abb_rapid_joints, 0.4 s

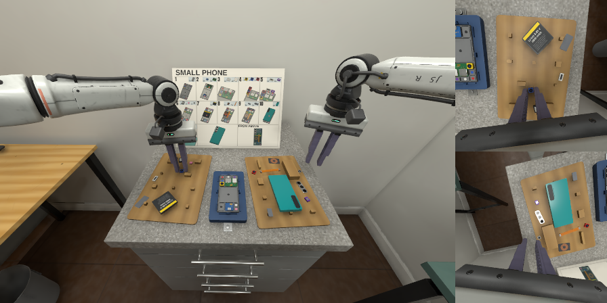R joints 114 41 -117 82 -70 82 -123, 533 -274 67, 0 1 -100, 36 93 1, 22. L joints 105 26 -111 77 106 -79 54, 544 157 20, 0 1 -100, -12 99 1, 17. Torso joints 310. Base. Head 0 40. Camera 155 0 418, 76 0 -64, 0 -100 0
T_ROB_R: MoveAbsJ [114.4,41.2,-117.0,82.1,-70.4,82.3,-123.4], vmax, fine, tool0;
T_ROB_R: g_MoveTo 22.4;
T_ROB_L: MoveAbsJ [104.7,25.8,-111.3,77.1,106.3,-79.3,54.3], vmax, fine, tool0;
T_ROB_L: g_MoveTo 17.4;
Set_torso [309.8];
Set_base [0.0,0.0,0.0];
Set_head [0.0,40.1];

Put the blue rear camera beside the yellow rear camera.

T_ROB_L: g_MoveTo 10.4;
Set_head [0.1,40.1];
